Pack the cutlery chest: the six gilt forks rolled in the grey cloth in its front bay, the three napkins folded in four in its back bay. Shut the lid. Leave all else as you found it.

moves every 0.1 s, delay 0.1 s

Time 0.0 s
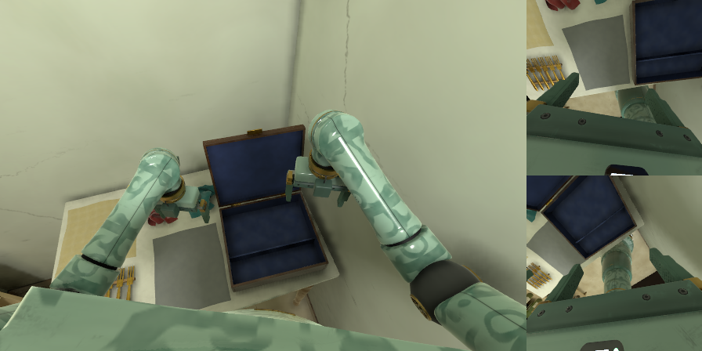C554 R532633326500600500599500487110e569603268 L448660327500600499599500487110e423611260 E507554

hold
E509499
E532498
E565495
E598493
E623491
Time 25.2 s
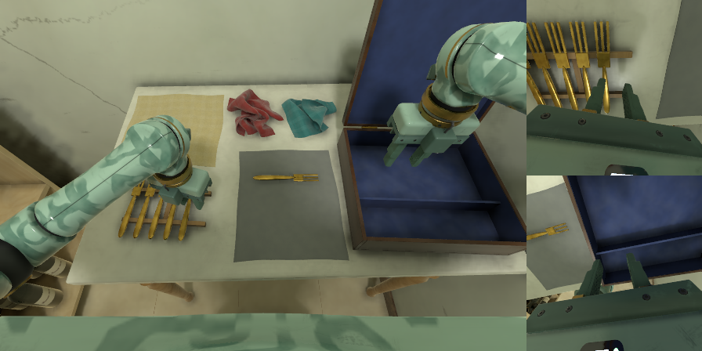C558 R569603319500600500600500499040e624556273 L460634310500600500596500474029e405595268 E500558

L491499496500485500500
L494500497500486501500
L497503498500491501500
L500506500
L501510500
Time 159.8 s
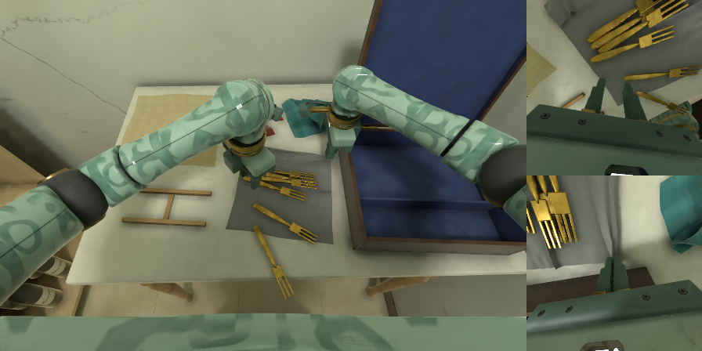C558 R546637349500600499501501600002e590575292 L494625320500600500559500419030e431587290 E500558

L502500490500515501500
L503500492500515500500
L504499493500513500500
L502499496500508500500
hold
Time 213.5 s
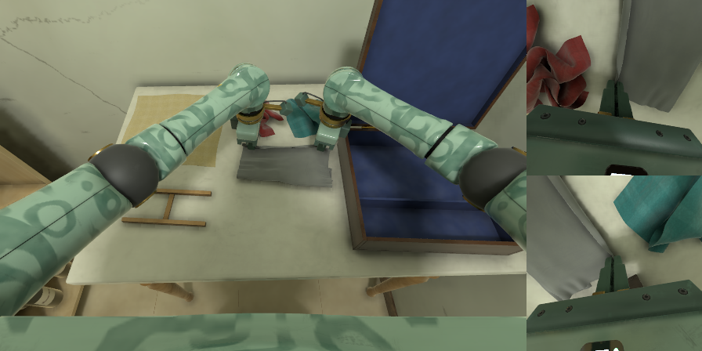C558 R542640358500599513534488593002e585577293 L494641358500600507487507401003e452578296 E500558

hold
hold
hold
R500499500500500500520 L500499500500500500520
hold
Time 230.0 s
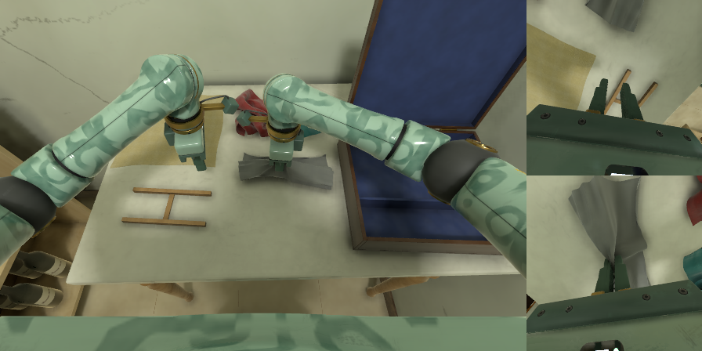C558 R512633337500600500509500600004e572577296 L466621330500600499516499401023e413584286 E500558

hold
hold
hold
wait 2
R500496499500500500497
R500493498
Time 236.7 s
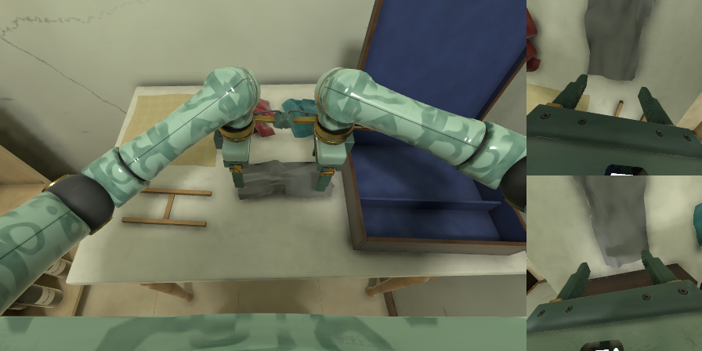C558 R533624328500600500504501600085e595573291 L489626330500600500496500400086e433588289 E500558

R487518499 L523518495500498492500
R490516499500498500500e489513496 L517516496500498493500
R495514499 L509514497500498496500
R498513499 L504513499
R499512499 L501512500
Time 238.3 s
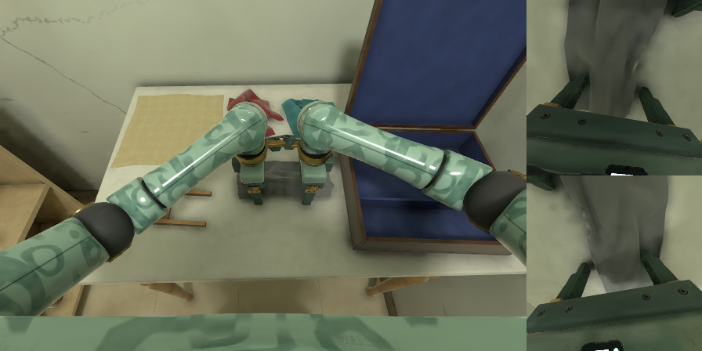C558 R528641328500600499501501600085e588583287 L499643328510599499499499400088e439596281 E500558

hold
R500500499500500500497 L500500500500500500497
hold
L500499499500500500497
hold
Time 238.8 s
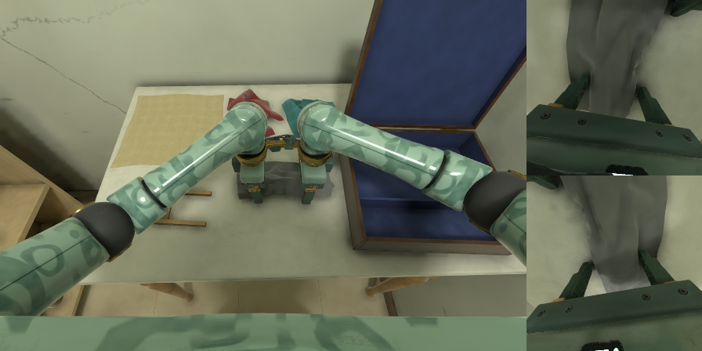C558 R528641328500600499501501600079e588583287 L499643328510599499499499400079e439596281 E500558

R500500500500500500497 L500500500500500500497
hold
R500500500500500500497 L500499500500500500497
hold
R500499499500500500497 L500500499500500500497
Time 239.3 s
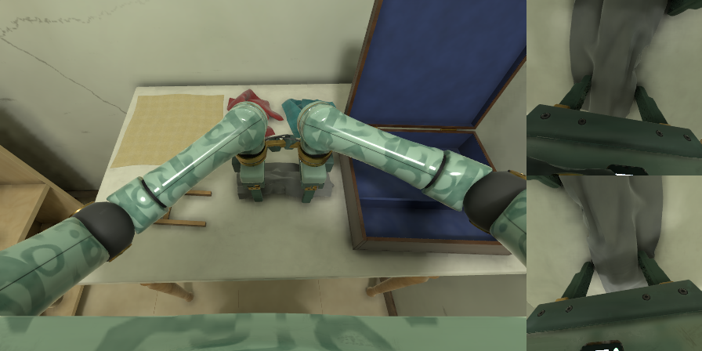C558 R528642328500600499501501600073e588583287 L499643328510599499499499400073e439596281 E500558

hold
R500500499500500500497 L500500500500500500497
R500500500
R500500500500500500497 L500499500500500500497
hold
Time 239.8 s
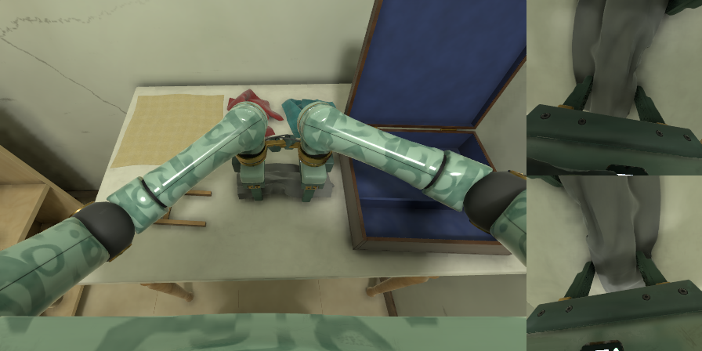C558 R528641328500600499501501600065e588583287 L499643328510599499499499400064e439596281 E500558

R500499499500500500497 L500500499500500500497
hold
R500500500500500500497 L500500499500500500497
R500500500
R500500499500500500497 L500499500500500500497
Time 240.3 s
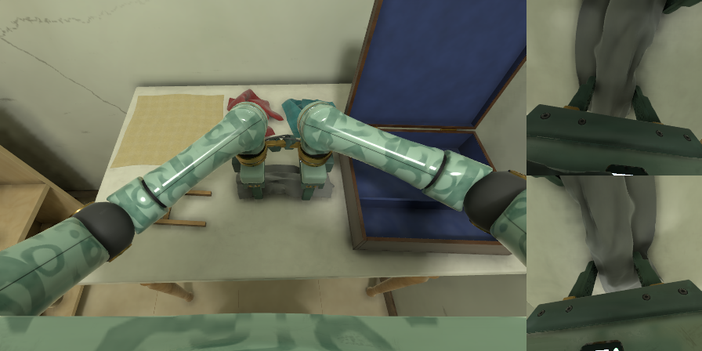C558 R528641328500600499501501600059e588583287 L499643328510599499499499400058e439596281 E500558

hold
hold
R500499500
R500499500500500500497 L500500499500500500497
hold
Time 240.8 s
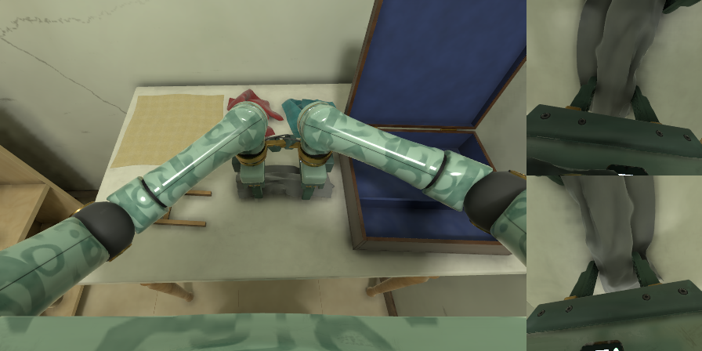C558 R528641328500600500501500600053e588583287 L499643328510599499499499400052e439596281 E500558

R500500499500500500497 L500500500500500500497
hold
R500500500500500500497 L500499500500500500497
hold
R500499500500500500497 L500500499
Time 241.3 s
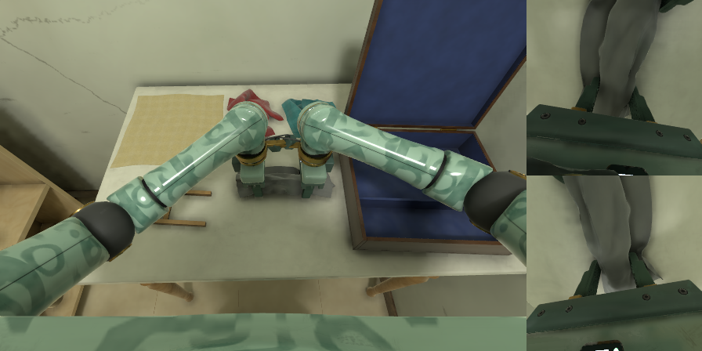C558 R528641328500600500501500600047e588583287 L499643328510599499499499400046e439596281 E500558

hold
R500500499
hold
hold
hold
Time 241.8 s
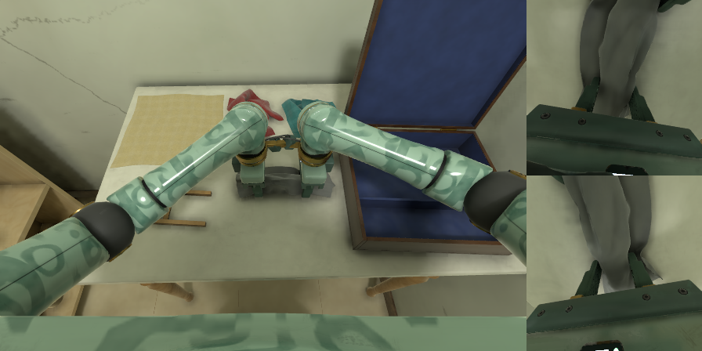C558 R528641328500600500501500600044e588583287 L499643328510599499499499400047e439596281 E500558

hold
hold
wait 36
R500500500500500500497 L500499500500500500497
hold
R500499500500500500497 L500500500500500499497
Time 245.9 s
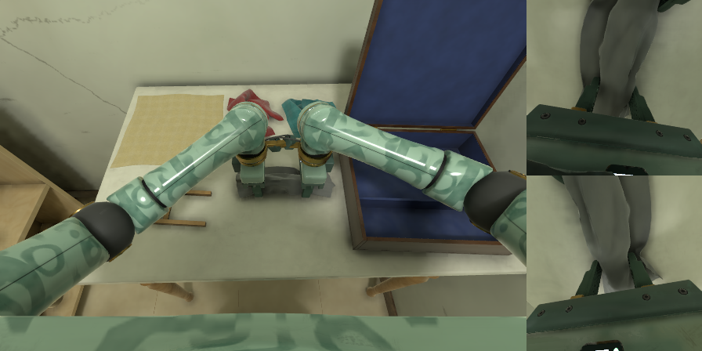C558 R528641328500600500501500600042e588583287 L499643328510599499499499400045e439596281 E500558

L500500499500500499497
R500500499500500500497 L500500499500500500497
L500500500500500501497
R500500499500500500497 L500499500500500500497
L500500499500500500497
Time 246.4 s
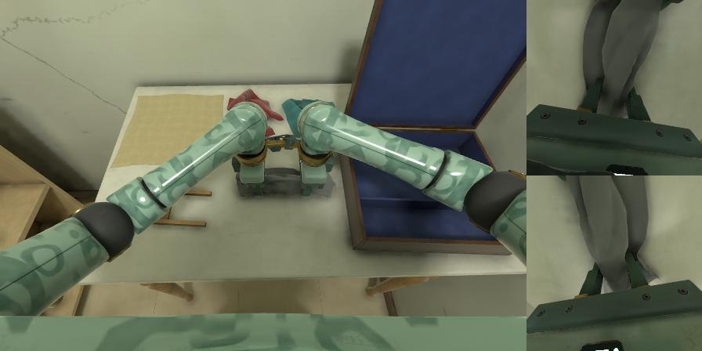C558 R528641328500600500501500600036e588583287 L499643328510599499499499400038e439596281 E500558

R500500499500500500497 L500500499500500500497
L500500500500500500497
R500500499500499500497 L500500500500500500497
L500499500500500500497
R500500500500500500497 L500499500500500500497
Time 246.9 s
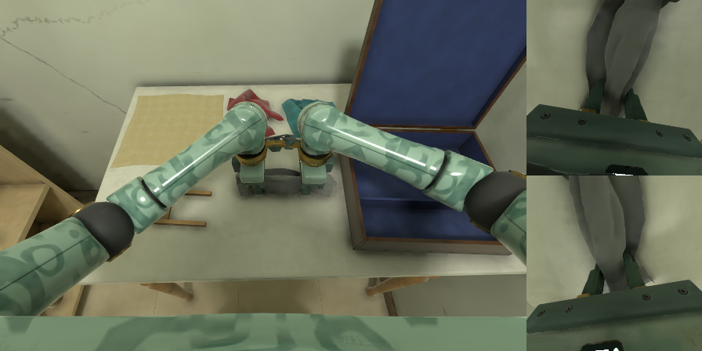C558 R528641328500600500501500600030e588583287 L499643328510599499499499400031e439596281 E500558

L500500500501500500497
R499500500499500500497 L500500499501500500497
L500500499500500500497
R500500499500500500497 L500500500500500500497
L500500500500500500497
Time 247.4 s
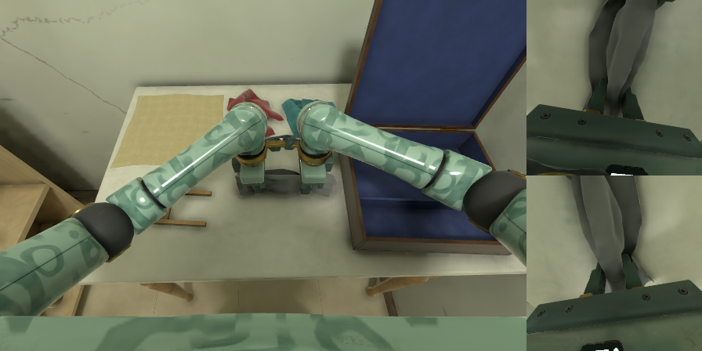C558 R528641328500600499501501600026e588583288 L499643328510599500499500400024e439596281 E500558

hold
L500500499500500500497
hold
hold
hold
hold
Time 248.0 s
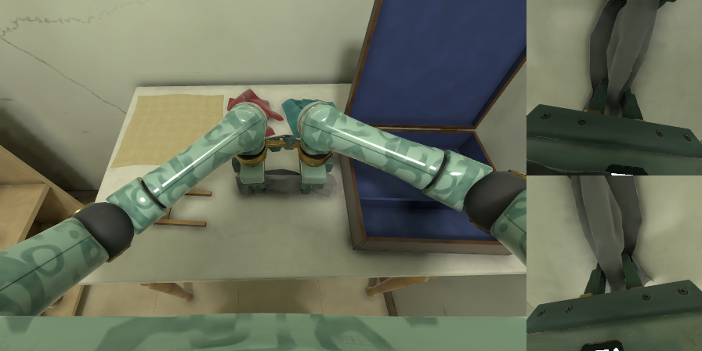C558 R528641328500600500501500600026e588583287 L499643328510599500500500400022e439596281 E500558

hold
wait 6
R500496499500499500496 L500496500500501500496
R500492499 L500492500e501500500
R500489500 L500489499
R499489499 L500489499500500500496
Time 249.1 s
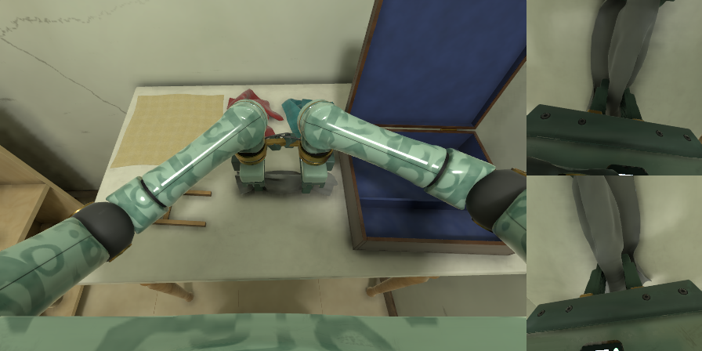C558 R528639328500600500501500600026e588583288 L499641328511599499499500400020e439596281 E500558

R499489499 L500490500
R499489499 L500490500500500500496
R500489499 L500490499
R500490499 L500490499
R500490500 L500490499
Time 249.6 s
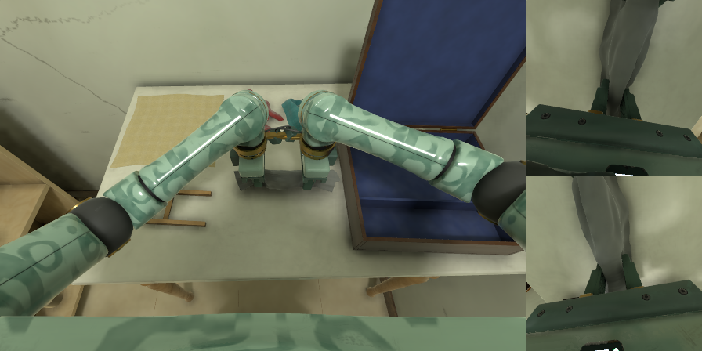C558 R528634327500600500501500600026e589580289 L499635327511599499499499400019e439595283 E500558

R499489499 L500490500
R500489499 L500490500
R500489500 L500490499
R500489499 L500490499
R500490499 L500491499500500500496
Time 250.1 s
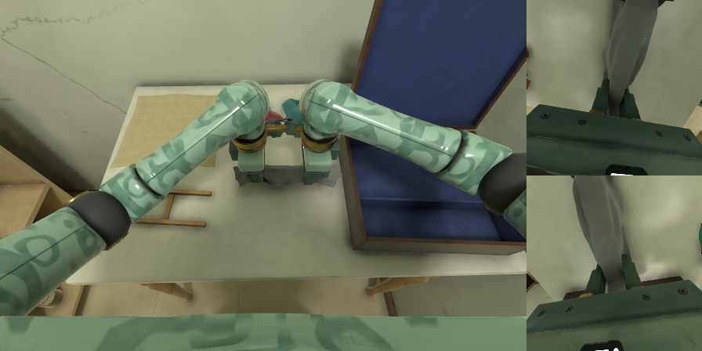C558 R528629327500600500501500600026e590577291 L499630327511599499499499400018e438593284 E500558

R500494499 L500494499
L500497500
R500499499499500500500
hold
L500499500501500500500
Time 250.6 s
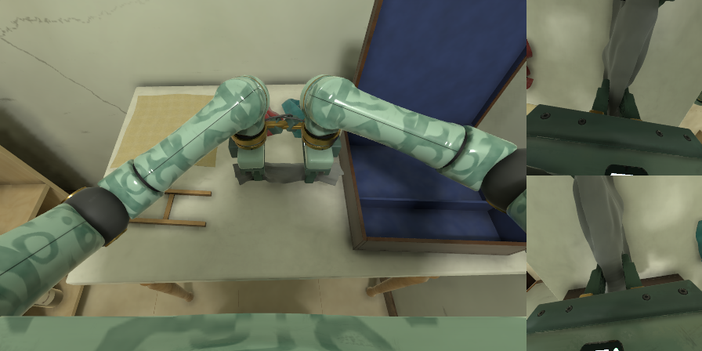C558 R528627327500600500501500600026e591576291 L499628327511599499499499400017e438592286 E500558

hold
hold
hold
hold
R500493500 L500493499
R500486500 L500487499
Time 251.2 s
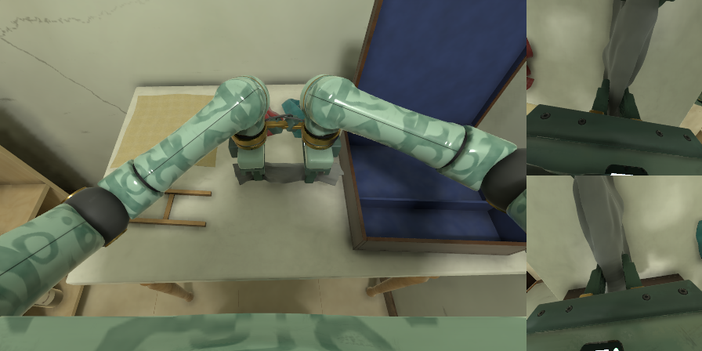C558 R528627327500600500501500600026e591576292 L499628327511599499499499400017e438592286 E500558

R500483499 L500484500
R500484499 L500485500500500500506
R500484500 L500484500e500494506
R500484500 L500484500
R500485499 L500484499
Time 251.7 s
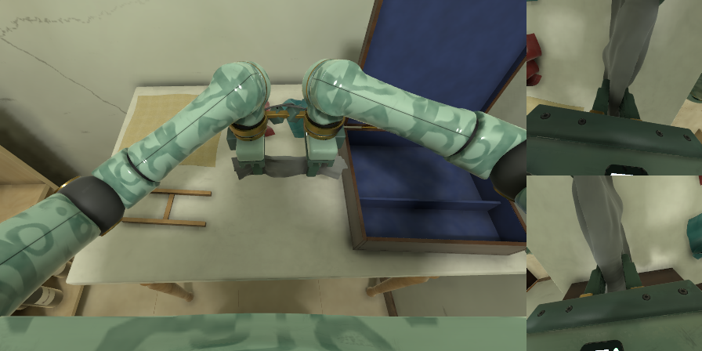C558 R528619328500600500501500600026e592571294 L499621327511599499499499400017e437588289 E500558

R500485499 L500485499
R500484499e500493503 L500485500
R500485499 L500486500
R500491499 L500491499
L500496499
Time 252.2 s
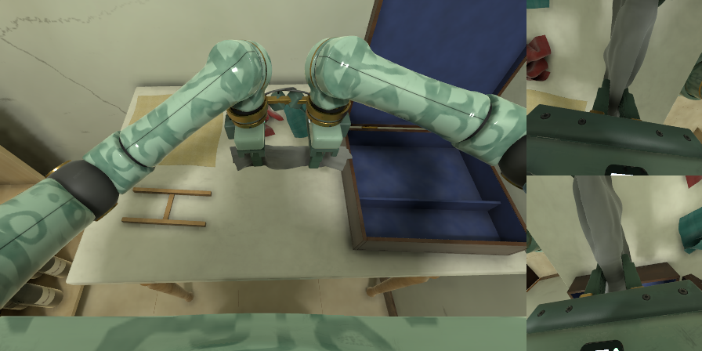C558 R528611327500600499501501600026e592566296 L499613327511599499499500400016e435583293 E500558

hold
hold
hold
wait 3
B500500499
B500500496
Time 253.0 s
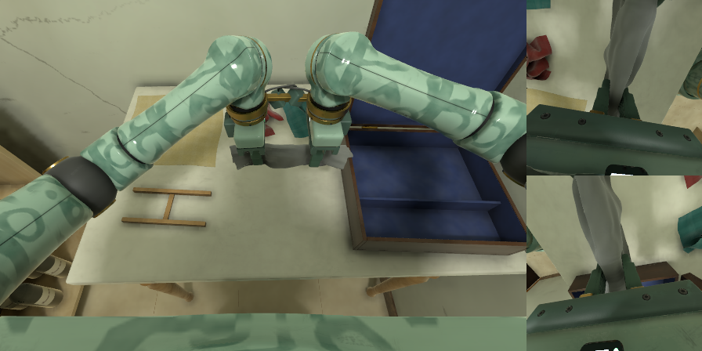C558 R528611327500600499501501600026e592566296 L499612327511599499499499400016e435582293 E500558

B499500494
B499500492
B499500489
B499500487
R500499500 B499500486
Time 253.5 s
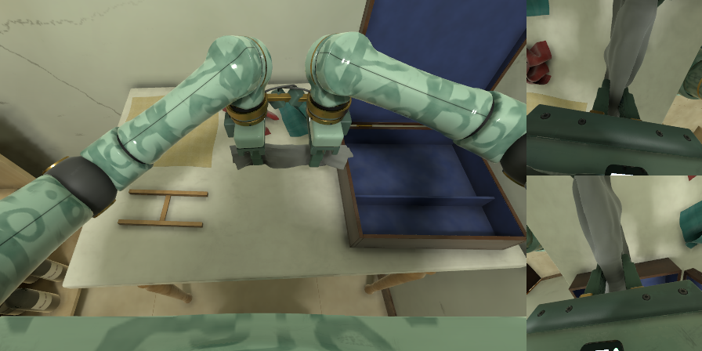C558 R528610327500600499501501600026e592566296 L499612327511599499499499400016e435583293 E500558

B499500485
B498500484
B498500483
B499500483
B499500483
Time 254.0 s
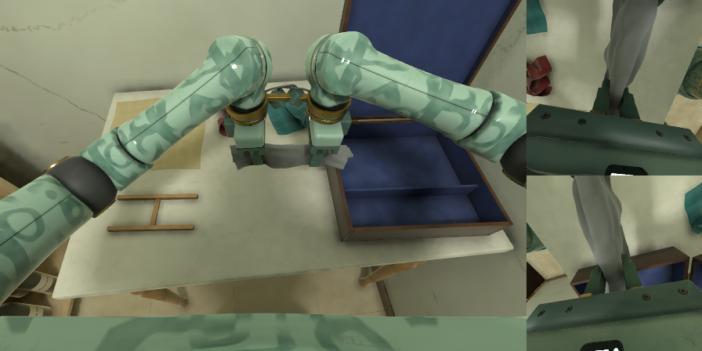C558 R528610327500600499501501600026e592566296 L499612327511599499499499400016e435582293 E500558

B498500484
B498500485
L500499499 B499500487
B499500488
B499500490
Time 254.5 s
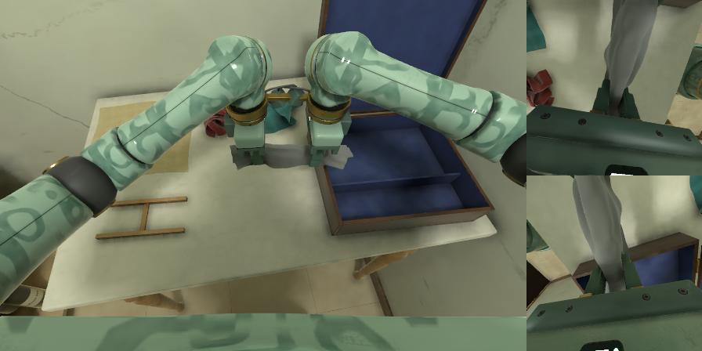C558 R528610328500600499501501600026e592566296 L499612327511599500499500400016e435583294 E500558

B500500492
B500500495
hold
B500500499
B500500497
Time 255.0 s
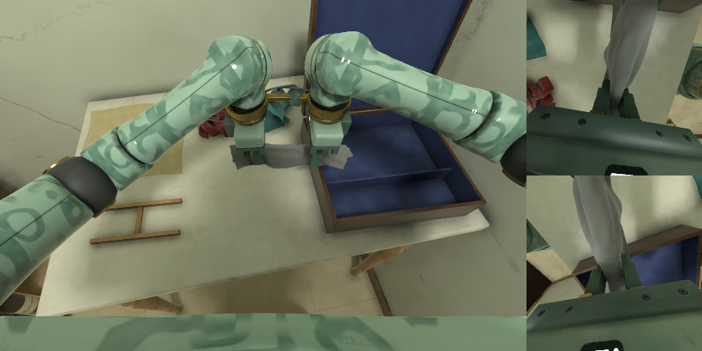C558 R528611327500600499501501600026e592566296 L499612327511599499499499400016e435583293 E500558

B499500495
B499500492
B499500490
B499500488
B499500487
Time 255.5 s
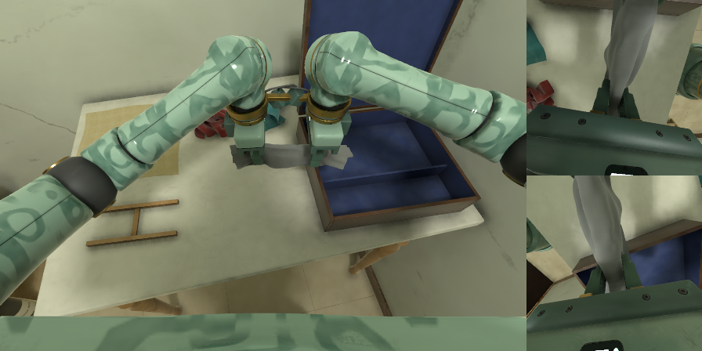C558 R528610327500600499501501600026e592566296 L499612327511599499499499400016e435583293 E500558

B499500485
B498500484
B498500483
B499500483
B499500483
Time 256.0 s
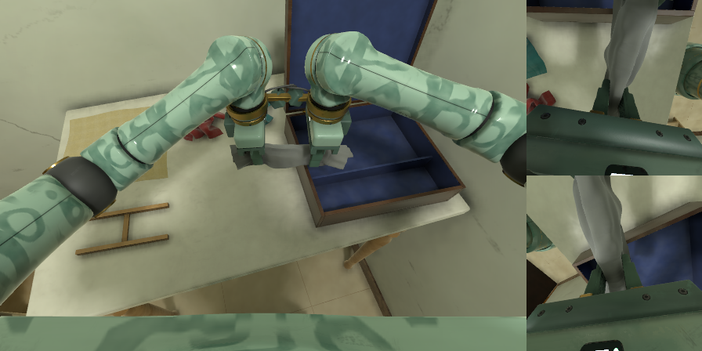C558 R528610327500600499501501600026e592566296 L499612327511599499499499400016e435583293 E500558

B498500484
B498500485
B499500486
B499500488
B499500490
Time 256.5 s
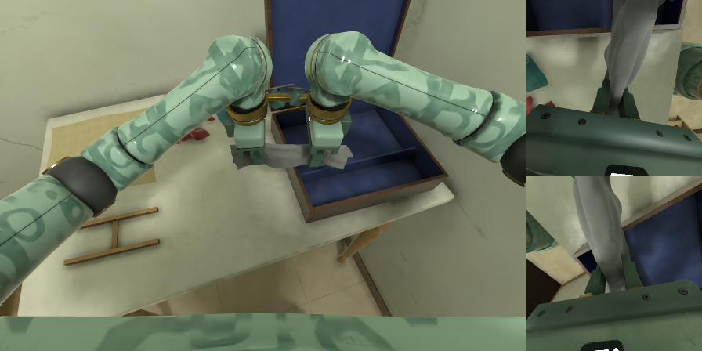C558 R528610328500600499501501600026e592566296 L499612327511599500499500400016e435583294 E500558

B499500492
B500500495
B500500498
B500500498
B500500497
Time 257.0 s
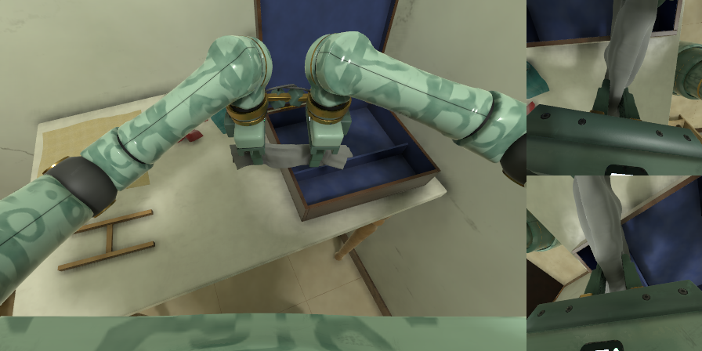C558 R528610327500600499501501600026e592566296 L499612327511599499499500400016e435583293 E500558

B500500495
B499500493
B499500490
B499500488
B499500486
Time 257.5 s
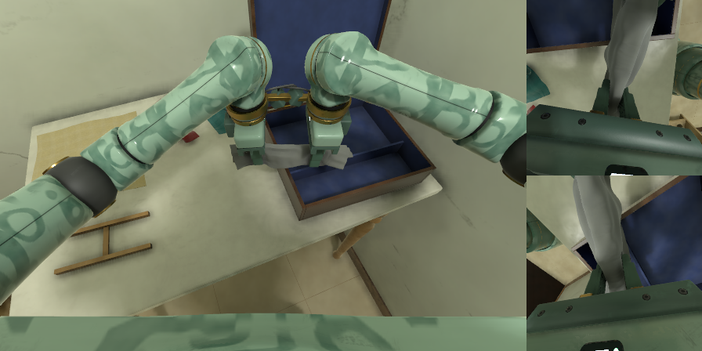C558 R528610327500600499501501600026e592566296 L499612327511599499499499400016e435583293 E500558

B498500485
B498500484
B499500483
B499500483
B498500483
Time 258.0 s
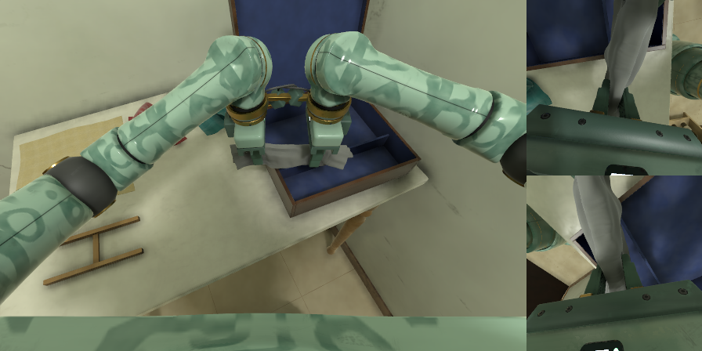C558 R528610328500600499501501600026e592566296 L499612327511599499499500400016e435583293 E500558

B498500484
B499500485
B499500487
B499500488
B499500490
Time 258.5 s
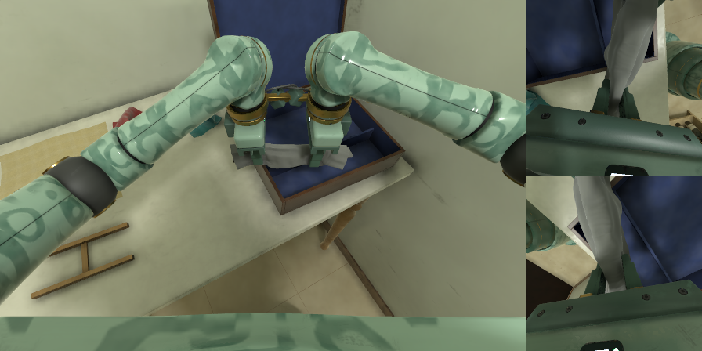C558 R528610327500600499501501600026e592566296 L499612327511599499499500400016e435583293 E500558

B499500493
B500500495
hold
B500500498
B499500496
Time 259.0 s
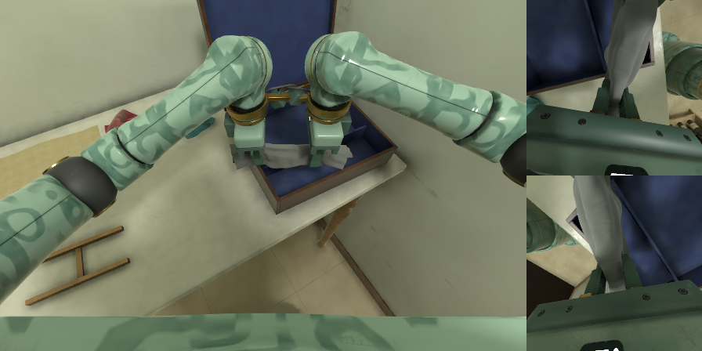C558 R528610327500600499501501600026e592566296 L499612327511599499499500400016e435583293 E500558

B499500492
B499500488
B499500486
B499500485
B498500484
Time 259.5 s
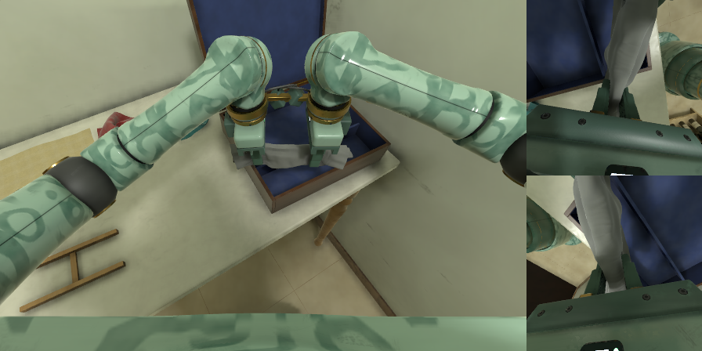C558 R528610327500600499501501600026e592566296 L499612327511599499499499400016e435583293 E500558

B498500485
B499500487
B499500490
B499500493
hold
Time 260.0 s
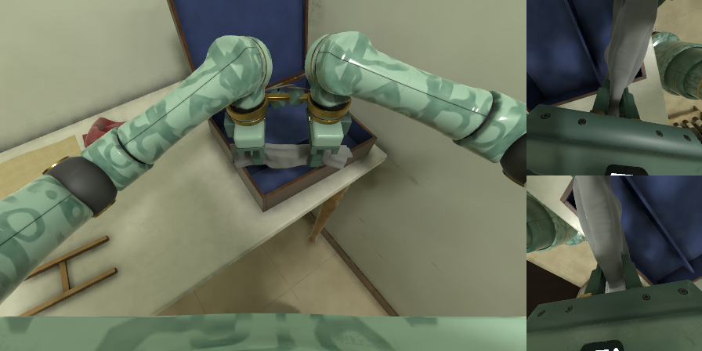C558 R528610327500600499501501600026e592566296 L499612327511599499499500400016e435583293 E500558

hold
hold
hold
hold
R507499500500496500500 L507499496500497500500
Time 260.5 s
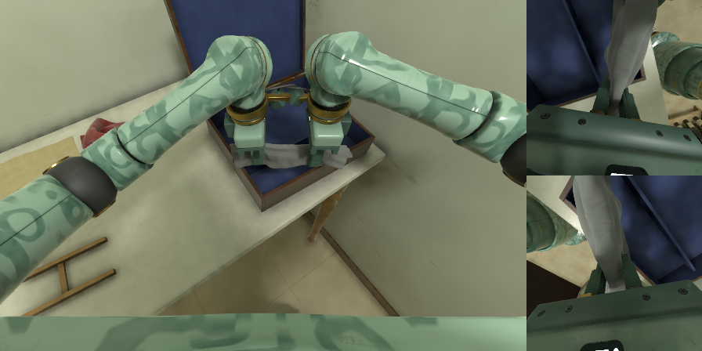C558 R528610327500600499501501600026e592566296 L499612327511599499499499400016e435583293 E500558

R513498501500492500500 L514499493500493500500
R516498502500491500500 L517499492500491500500
R516499502500491500500 L517499492500491500500
R515500502500491500500 L516499493500491499500
R514499502500491500500 L516499493500491499500
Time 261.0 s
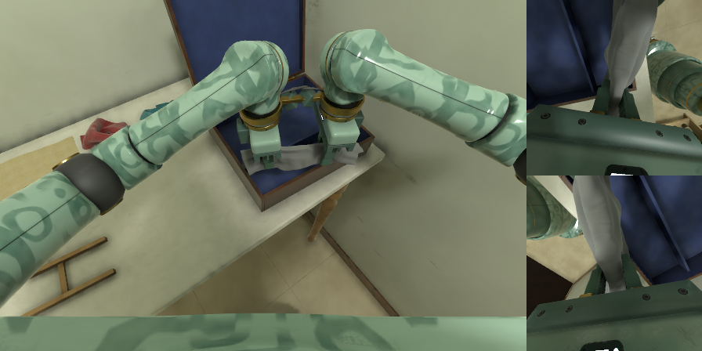C558 R535610328500600499488501599026e597566294 L505612324510599501512499401016e439582294 E500558

R514499502500490500500 L517499492501491500500
R514499501500490500500 L517499492501491500500e513500500
R514499502500491500500 L517499492500491499500e514501499
R514500502500491500500 L518500492500491499500e515500499
R515500502500491500500 L519500492500491500500e516499499
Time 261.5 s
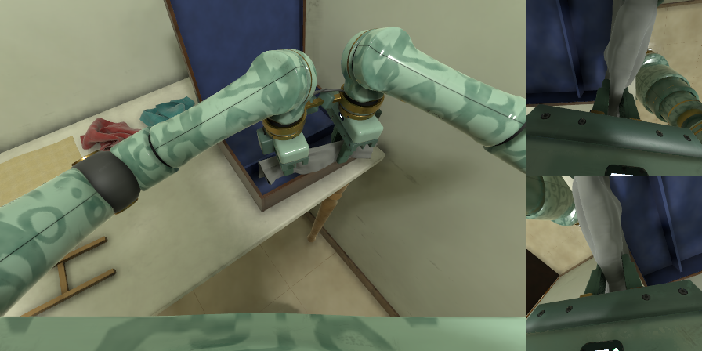C558 R542610330500600499471501596026e602567290 L514612321511599503529499404016e445581294 E500558

R515501502500491500500 L520500492500492500500
R514502502500491500500 L519501492500492499500
R512501502500492500500 L517502493500491499500
R508502502500492500500 L513502494500491499500
R506503501500492500500 L509502496501492500500
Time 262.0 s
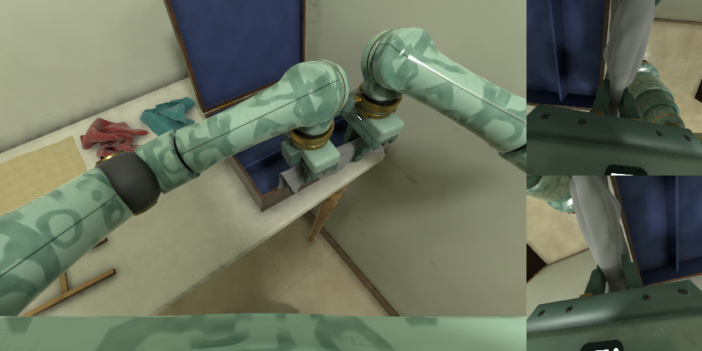C558 R550611331500600499455501589026e606568287 L524613317510599504545499411016e454580294 E500558

R503505500500495500500 L505505498
R500508500 L501508500500499500500
R499511500 L499511501
R499513500e496512495 L499513501
R499511500 L500512501
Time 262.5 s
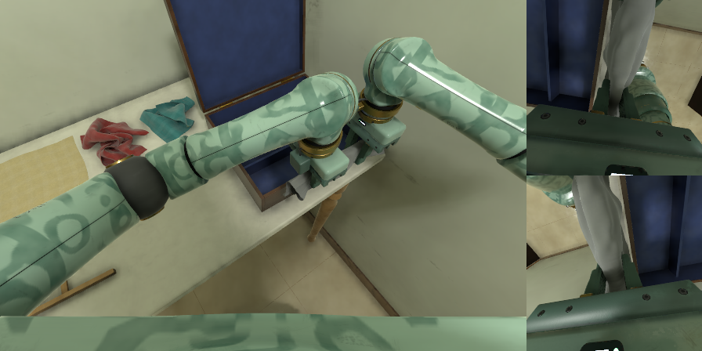C558 R552615332501600499448501586026e606571285 L527617316509599505551499414016e456582292 E500558

R499508500 L500508501
R498505502 L499504503
R497501504 L497501504
R495500506 L495500507
R493499509 L494499510
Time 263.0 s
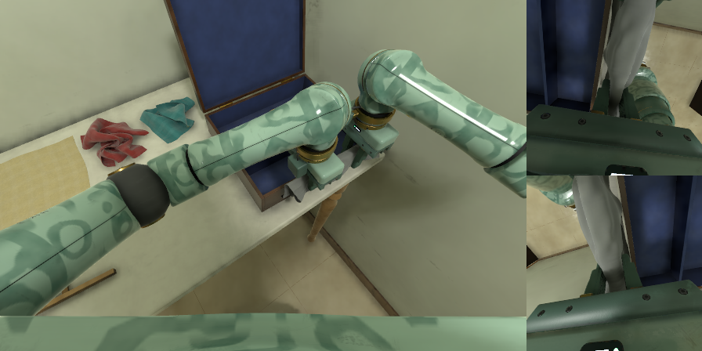C558 R551620333501600499448501586026e604574285 L526621317509599505551499414016e455584291 E500558

R491499512 L492500513
R490499514 L491500515
R489500517 L490499517e496500501
R488499519 L488498519
R486499519 L487500520
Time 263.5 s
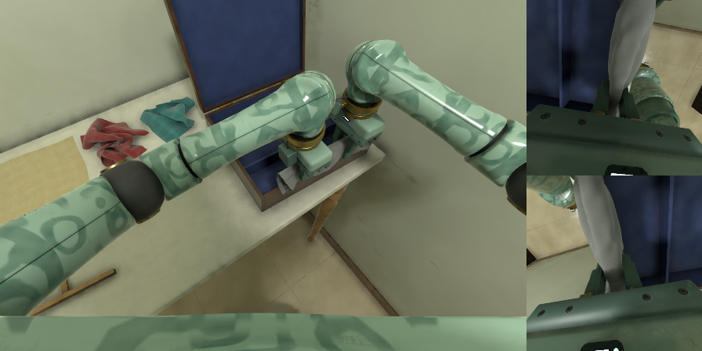C558 R547620340501600499448501586026e597574289 L522621325509599505551499414016e453583292 E500558

R487499519 L487499519
R491499512 L492499512
hold
L500499500501499500500
hold
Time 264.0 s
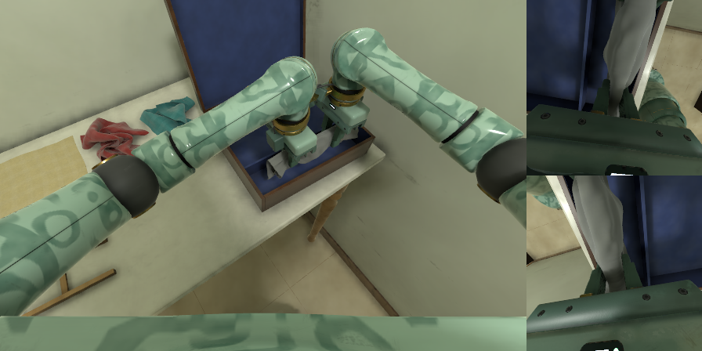C558 R542620348501600499448501586026e589573294 L517621332510599505551499414016e452582293 E500558

hold
hold
hold
hold
hold
